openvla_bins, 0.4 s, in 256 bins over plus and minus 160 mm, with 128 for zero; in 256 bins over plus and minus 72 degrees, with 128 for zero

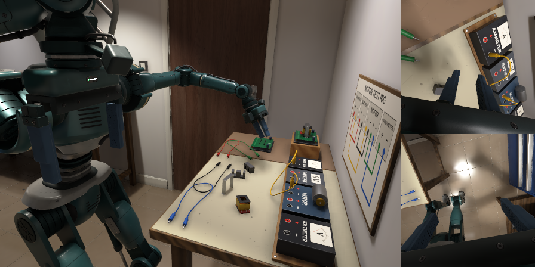R -160 30 354, -1 95 32, -36 30 -88, 110. L 276 5 1078, 42 91 0, 40 -19 -90, 30. Base. Camera 500, 1 -95 -32

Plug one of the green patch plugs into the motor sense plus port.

128 128 128 128 128 128 255 109 122 160 97 79 144 70 128 128 128
